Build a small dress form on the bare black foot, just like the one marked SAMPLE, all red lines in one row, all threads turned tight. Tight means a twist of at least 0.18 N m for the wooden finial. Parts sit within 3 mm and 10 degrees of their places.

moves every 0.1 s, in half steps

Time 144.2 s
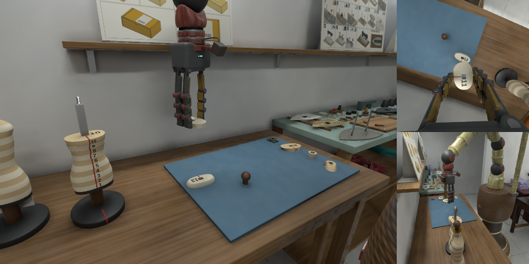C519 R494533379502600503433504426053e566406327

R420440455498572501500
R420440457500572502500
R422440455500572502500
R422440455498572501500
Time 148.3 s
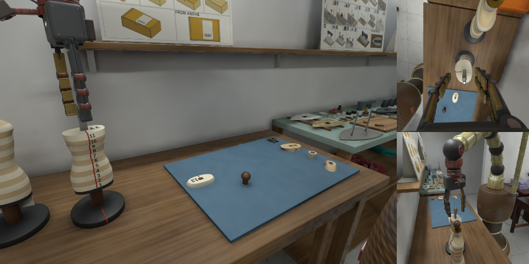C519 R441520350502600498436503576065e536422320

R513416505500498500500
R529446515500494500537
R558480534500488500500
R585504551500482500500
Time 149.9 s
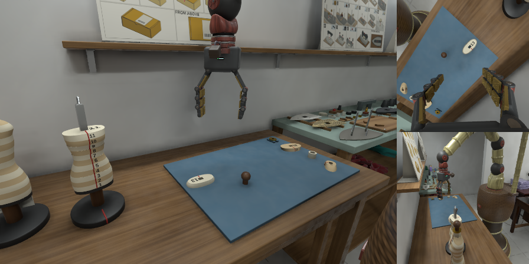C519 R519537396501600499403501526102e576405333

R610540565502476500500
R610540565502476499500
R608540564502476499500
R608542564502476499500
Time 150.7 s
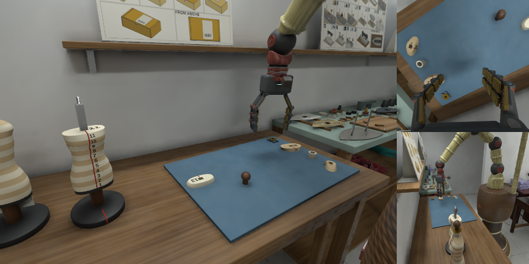C519 R566556423500600500401500490103e591411352

R608544564502478499500
R604542563502478499500
R594538557502480499500
R577534547502482499500
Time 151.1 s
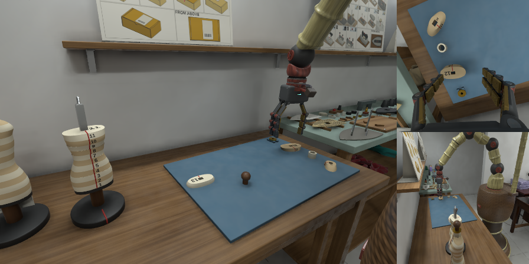C519 R588566436499600500403499474103e600419363

R552528533502488499500
R531520517500494498500
R511508507
R502500500
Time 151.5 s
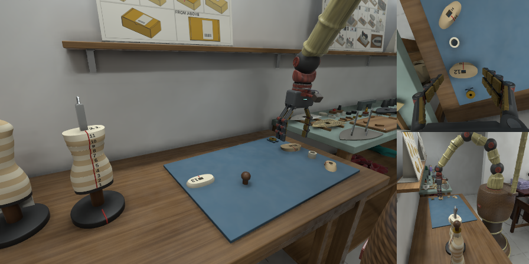C519 R594570439500600499405499470103e604423369

R498496500502500499500
hold
R500500498
R501512496
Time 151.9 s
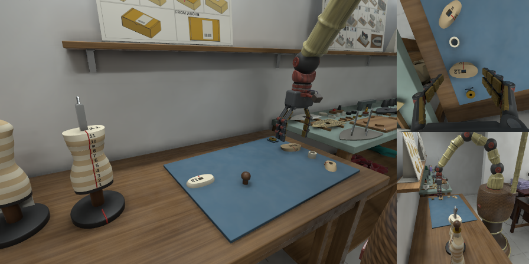C519 R594571439500600500405500469102e604423369

R501524494
R501530494
R499528496500500500480
R499522498
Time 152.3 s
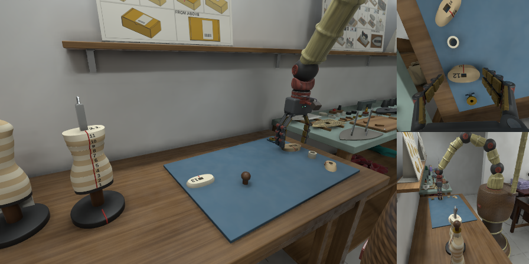C519 R594577439500600499405500470103e603427371

R499514498
R500504498
hold
hold
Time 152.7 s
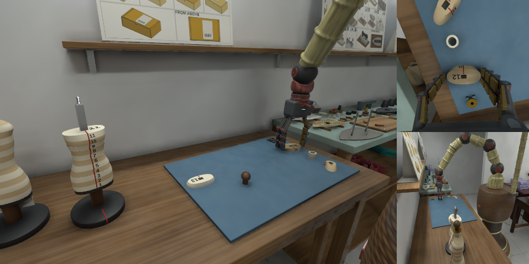C519 R594579439500600500405500469091e603428372

hold
hold
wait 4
R499498498
R497498495
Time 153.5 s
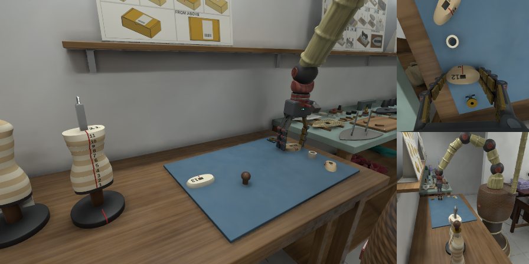C519 R594579439500600500405500469087e603428372

hold
hold
hold
R497478495
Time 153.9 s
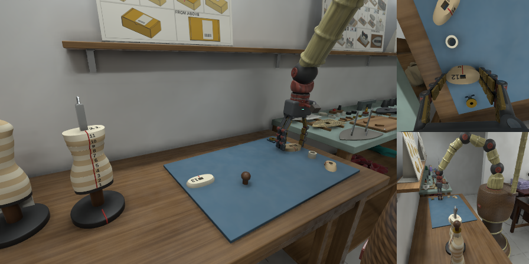C519 R593579438500600499405500470087e603428372

R490456491
R464438477500498500500
R436436458500494500500
R412438447500492500500
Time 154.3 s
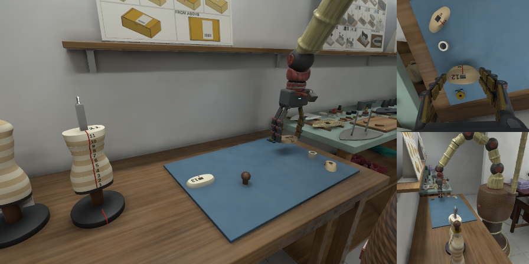C519 R583567433500600501406500467087e600420365

R403442440498492500500
R402444438498494501500
R402444438498494501500
R400444438498492501500
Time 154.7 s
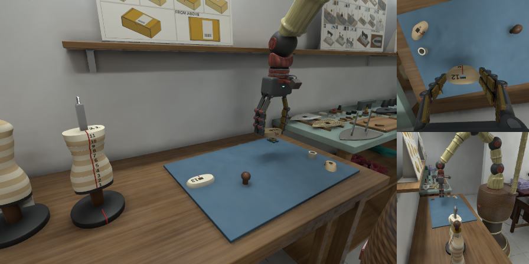C519 R562555420501600500407501462087e591412352

R400444438498492501500
R400444438498492501500
R399446439500492502500
R399446439500492502500
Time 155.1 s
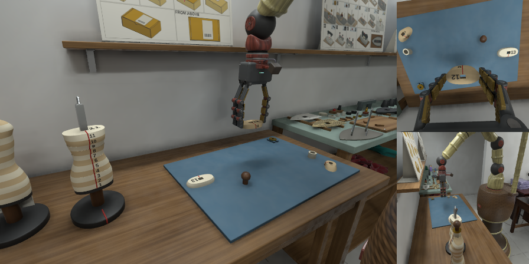C519 R540544407501600501410501457087e585406341

R400446438498492501500
R399446439497492503500
R401448440497494503500
R401446440498494501500
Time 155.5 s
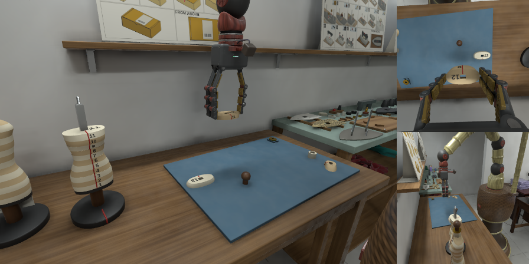C519 R518533395501600500412501452087e579403333

R400448438498492501500
R399448439498492501500
R399448439498492501500
R399448439500492502500
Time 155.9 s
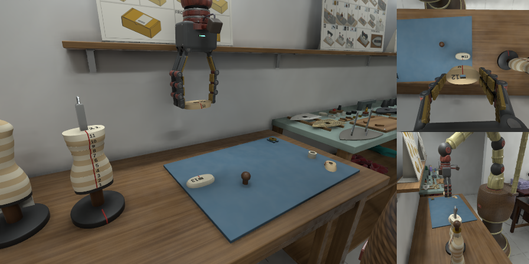C519 R496522382501600500415501447087e572403327

R402448438500492502500
R402446438500492502500
R401446440498492501500
R401448440498494501500
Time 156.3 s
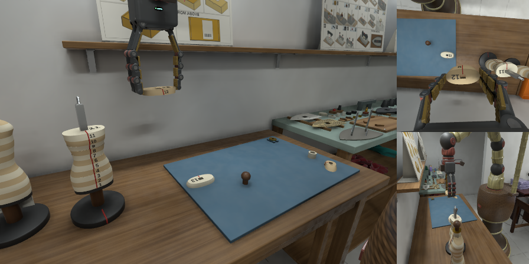C519 R474512369501600500418501442087e562404323

R401454440500494502500
R400464436500492502500
R398476435500492502500
R407494441500492502500
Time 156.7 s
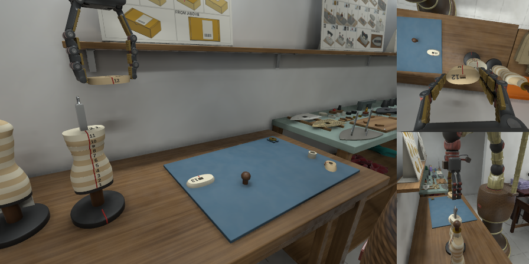C519 R451505355501600501422501438087e549410320

R424510449497492503500
R449516465
R472514481500498502500
R492508492
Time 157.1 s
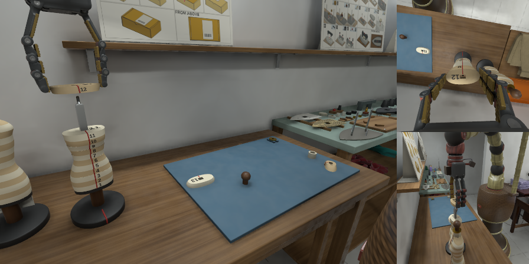C519 R440509349501600500424501435087e540417318

R501502496
R504496499500500502500
hold
R502498500
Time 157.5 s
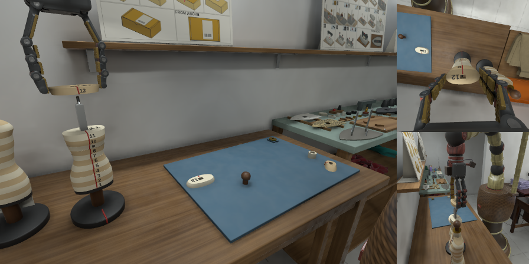C519 R441509349500600500424500435087e540417318

R499502504
R496506507
R498510508
R501514504
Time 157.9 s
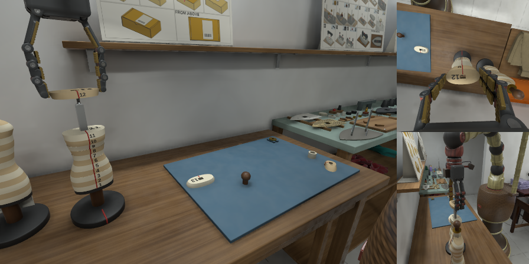C519 R439511350500600500424500435087e538419319

R504516501
R504518499
R502518499
R502524499
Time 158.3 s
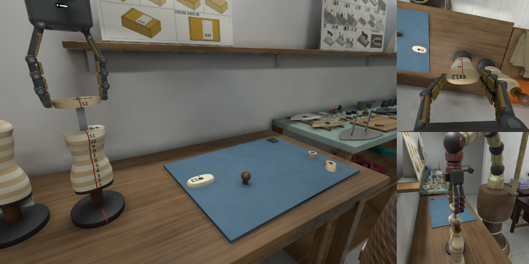C519 R440516350500600500424500435087e538420319

R502536499
R502554499
R500546498
R500532498500500502513
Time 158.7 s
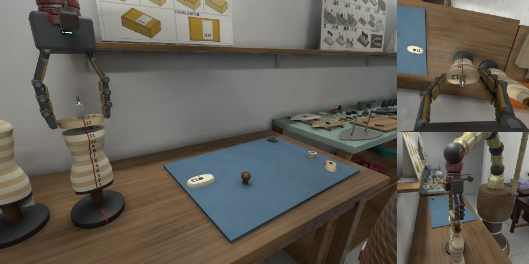C519 R440527350501600500424500435087e535423320

R502518499
R502512499
hold
hold
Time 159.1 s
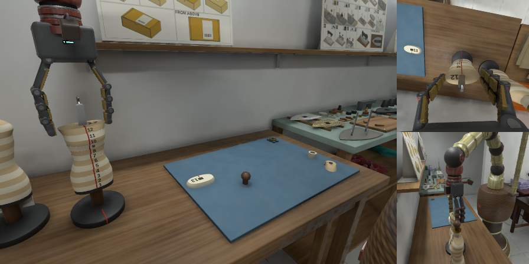C519 R439530350500600499424500435097e535424320

hold
hold
hold
hold
hold
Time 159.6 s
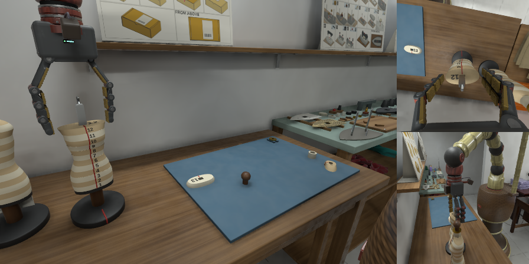C519 R440529350500600499424500435100e535424320

hold
hold
R506496501
hold
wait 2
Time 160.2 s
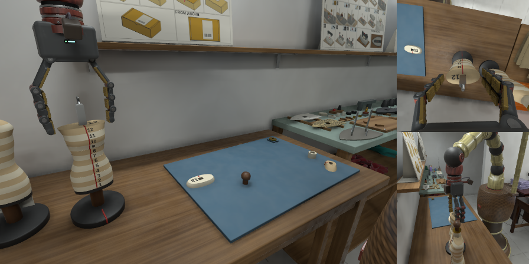C519 R440529350500600499424500435100e535424320

R504476499
R504452499
R504426501
R506418499500498500500
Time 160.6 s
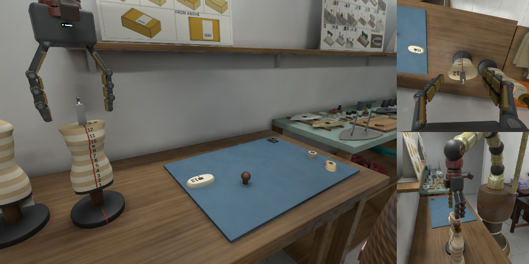C519 R440521350500600499424500435100e537421319

R515432497500490500500
R528460494500478500460
R550500495500460498460
R572530500502446499460
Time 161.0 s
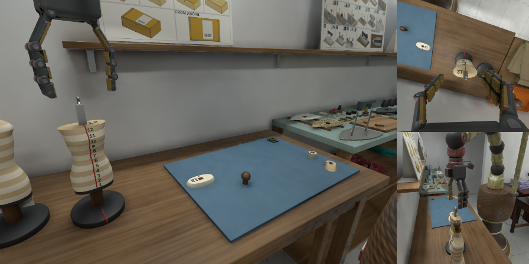C519 R446513350500600500436500423100e543415318

R587552514502440499500
R594562528502440499460
R593572540502444499465
R586576545502450499500
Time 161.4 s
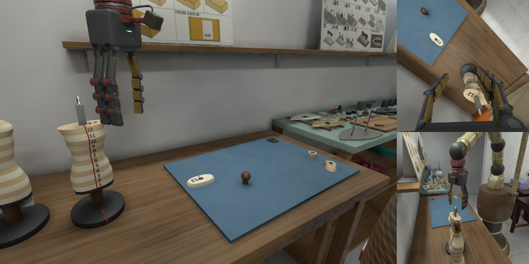C519 R465527355500600501475501403074e553410319

R582578546502454499500
R582580546502454500500
R581580548502456500500
R581578548504458501500
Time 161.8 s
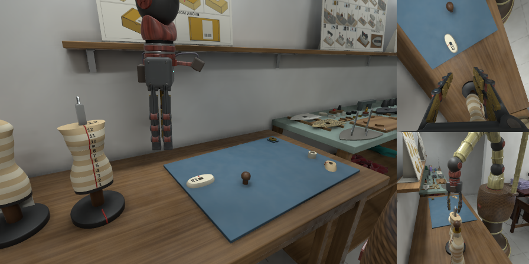C519 R482545365500600502510502400056e557411324

R577578549504458501500
R573578546504458501500
R565570540502464499500
R552558531502472499500
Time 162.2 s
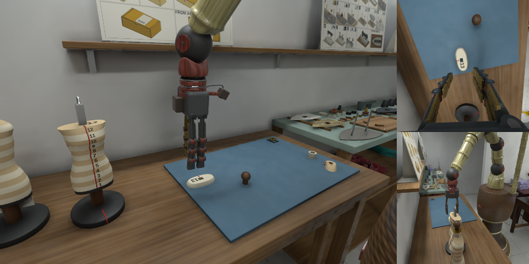C519 R498562374498600503539503408056e559416332

R534540520504482501500
R521528509502490500500
R509512504
hold
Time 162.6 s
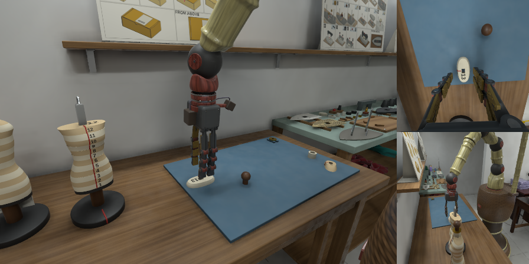C519 R502569377498600503547504412056e558418335

hold
R502496499
R502498499
R504510499
R504524501
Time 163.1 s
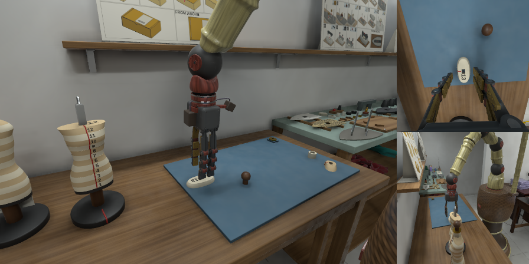C519 R502570377498600503547504412056e558419336

R504532501
R504530499500500500483
R504522499
R502512500501500502500
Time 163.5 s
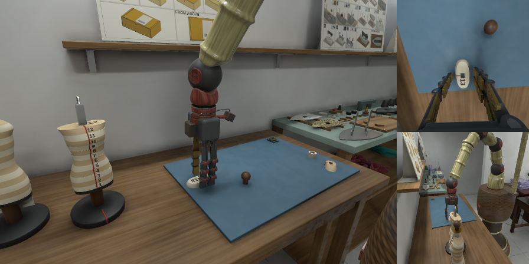C519 R503577377499600503547503412056e555423338

R502504500
hold
hold
hold
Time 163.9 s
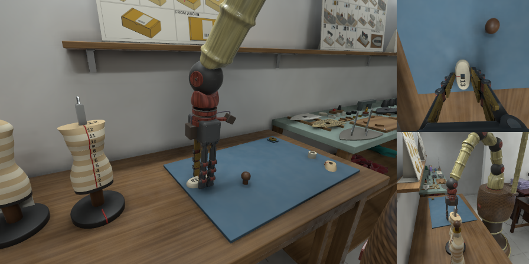C519 R503578377498600504547504412041e555424338

hold
hold
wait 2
R502484499
R502474500
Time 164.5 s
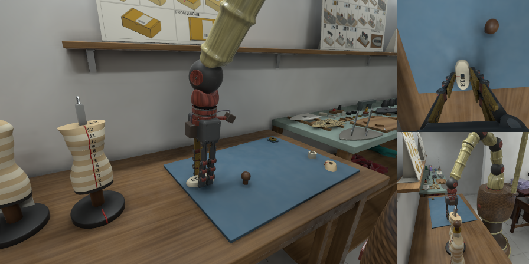C519 R503577377498600504547504412040e555423338

R502478500
hold
hold
hold
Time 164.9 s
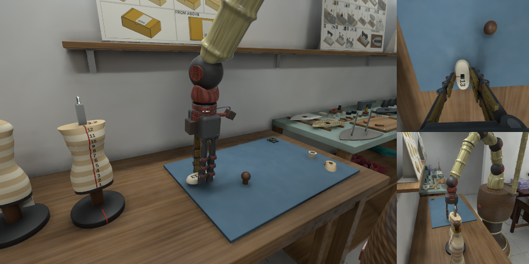C519 R503575377498600504547504412040e556422337

hold
hold
R497474497500508500500
R489452493500520500500
R472430487500542502500
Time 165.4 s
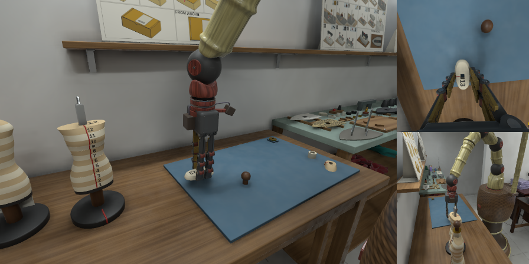C519 R501570377498600504541505409040e557419335

R460420478500562500500
R450416478500572500500
R450418476498574500500
R450420476498574501500
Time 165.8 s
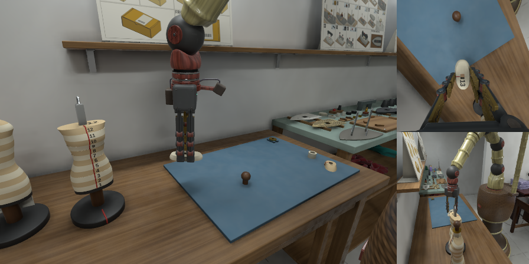C519 R491554372500600505492505400040e558413328

R450422476498574501500
R450422476498576500500
R450422476500576500500
R448426476500574500500
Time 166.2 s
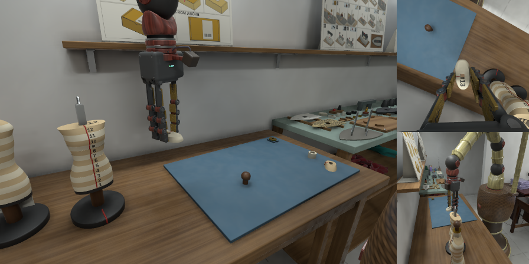C519 R480538367503600504440505420040e557410324

R450426476498574501500
R450426476498576501500
R450426476500576502500
R451430474500574500500
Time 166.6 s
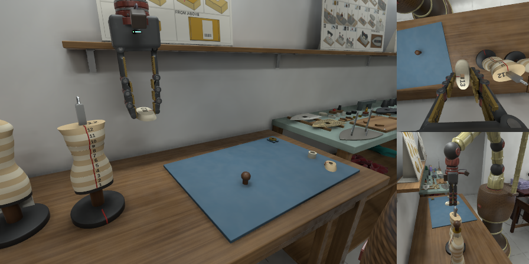C519 R468522362504600502406505465040e554410321

R449432474498574500500
R447436473498574501500
R444442475500576502500
R443452472500576500500
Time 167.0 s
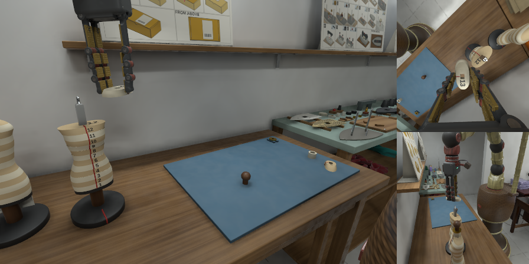C519 R456509357505600500402505520040e548412320

R441466470500574500500
R439486471500570502500
R443502472500566502500
R459514480498548501500
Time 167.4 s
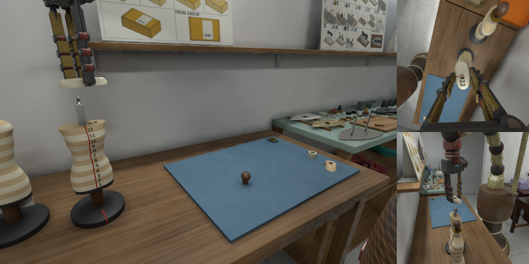C519 R442506351504600498426505567040e539419320

R476516488500528502500
R493508494500514502500
hold
hold
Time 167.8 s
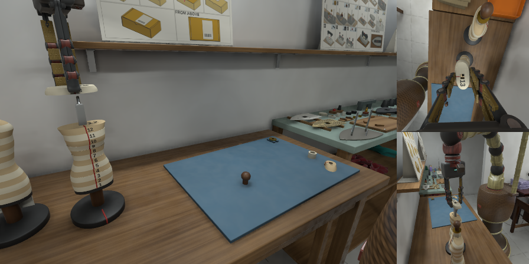C519 R438509349504600497436505577040e536421320

hold
R507500504
R511504505
R512510503
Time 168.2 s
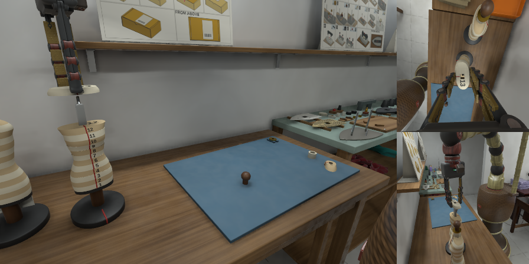C519 R439509350504600497436505577040e537421320

R508512500
R504516501
R504518501
R504518499
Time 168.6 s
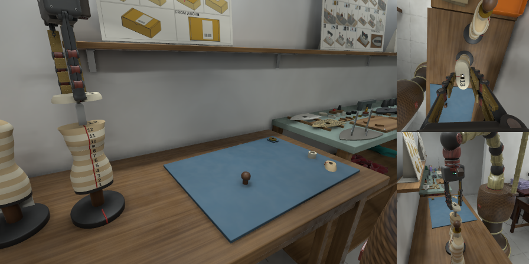C519 R440513350504600497436505577040e536421320

R504518499
R502524499
R504536499
R504536499
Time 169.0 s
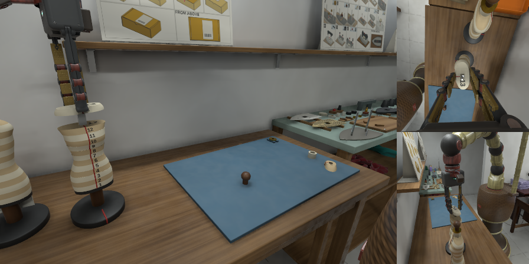C519 R440520350504600497436505577040e535423321

R504530499500500500512
R504518499
R502510499
R502504499
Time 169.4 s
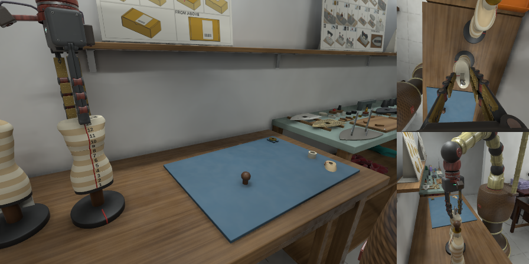C519 R440525350504600497436505577039e534425321

hold
hold
hold
hold
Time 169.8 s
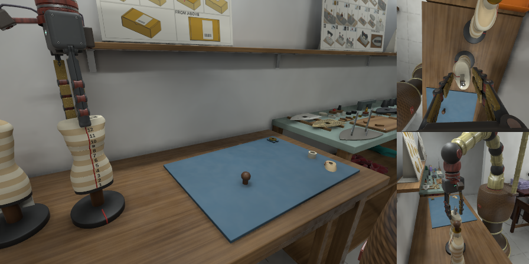C519 R440526350504600497436505577052e534425321

hold
hold
R504474499
R504450499
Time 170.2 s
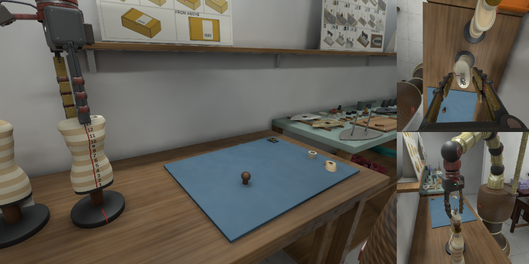C519 R440523350504600497436505577052e534424321

R504426499
R512424503500500500496
R531440517
R554468533
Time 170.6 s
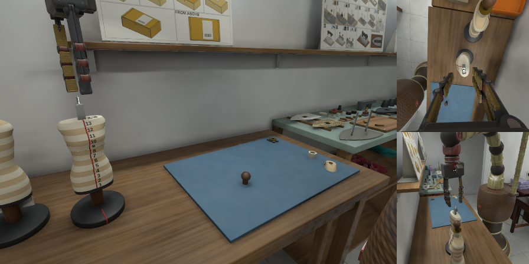C519 R444509353503600497436504577050e539419320

R586496547498498500500
R607512554500496500500
R618524550500494498500
R620530542500494498500
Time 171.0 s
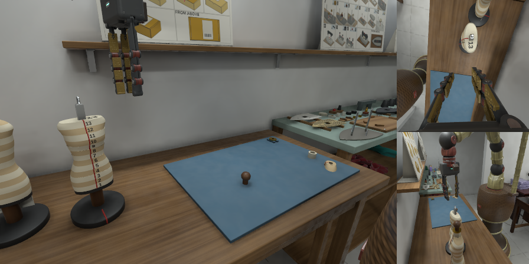C519 R466513363503600496433505574048e553410323

R620536538500492498500
R621538534502492499500
R622538533502492499500
R621538534500490498500
